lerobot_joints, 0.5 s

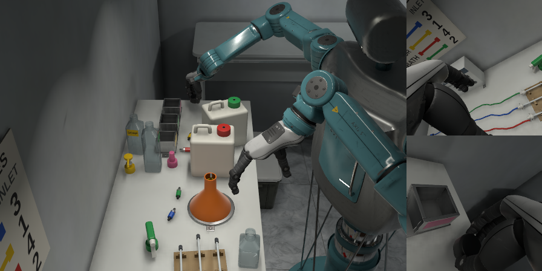R joints 86 95 -105 99 45 -64 100, 358 -652 869, 0 0 -100, 22 -97 0, 32, tips 15 22 124, 22 68 126, 4 68 125. L joints 115 46 -74 120 79 -98 71, 461 171 1176, 0 0 -100, -100 0 0, 96, tips 15 12 123, 21 -106 124, 4 -106 125. Torso joints 297. Base. Camera 776 783 1790, -24 -77 -60, -95 31 -1
{"right_j1.pos": 85.8, "right_j2.pos": 94.7, "right_j3.pos": -104.6, "right_j4.pos": 98.6, "right_j5.pos": 45.3, "right_j6.pos": -64.3, "right_j7.pos": 100.4, "right_grip.pos": 33, "right_thumb_x.pos": 15.5, "right_thumb_y.pos": 21.7, "right_thumb_z.pos": 124.4, "right_index_x.pos": 21.5, "right_index_y.pos": 68.4, "right_index_z.pos": 125.6, "right_middle_x.pos": 4.1, "right_middle_y.pos": 68.0, "right_middle_z.pos": 125.3, "left_j1.pos": 115.0, "left_j2.pos": 46.0, "left_j3.pos": -73.6, "left_j4.pos": 119.6, "left_j5.pos": 79.1, "left_j6.pos": -98.4, "left_j7.pos": 70.9, "left_grip.pos": 100, "left_thumb_x.pos": 15.2, "left_thumb_y.pos": 12.0, "left_thumb_z.pos": 123.1, "left_index_x.pos": 21.2, "left_index_y.pos": -105.7, "left_index_z.pos": 124.2, "left_middle_x.pos": 4.1, "left_middle_y.pos": -106.2, "left_middle_z.pos": 125.3, "t1.pos": 297.4, "forward.pos": 0.0, "left.pos": 0.0, "turn_left.pos": 0.0}

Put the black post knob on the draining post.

{"right_j1.pos": 100.3, "right_j2.pos": 105.5, "right_j3.pos": -95.9, "right_j4.pos": 108.8, "right_j5.pos": 54.5, "right_j6.pos": -70.3, "right_j7.pos": 67.0, "right_grip.pos": 17, "right_thumb_x.pos": 16.7, "right_thumb_y.pos": 38.7, "right_thumb_z.pos": 120.6, "right_index_x.pos": 20.7, "right_index_y.pos": 56.9, "right_index_z.pos": 122.8, "right_middle_x.pos": 4.3, "right_middle_y.pos": 62.4, "right_middle_z.pos": 123.4, "left_j1.pos": 114.9, "left_j2.pos": 46.0, "left_j3.pos": -73.9, "left_j4.pos": 119.7, "left_j5.pos": 79.0, "left_j6.pos": -98.1, "left_j7.pos": 71.0, "left_grip.pos": 100, "left_thumb_x.pos": 15.2, "left_thumb_y.pos": 12.0, "left_thumb_z.pos": 123.1, "left_index_x.pos": 21.2, "left_index_y.pos": -105.7, "left_index_z.pos": 124.2, "left_middle_x.pos": 4.1, "left_middle_y.pos": -106.2, "left_middle_z.pos": 125.3, "t1.pos": 298.7, "forward.pos": 0.0, "left.pos": 0.0, "turn_left.pos": 0.0}
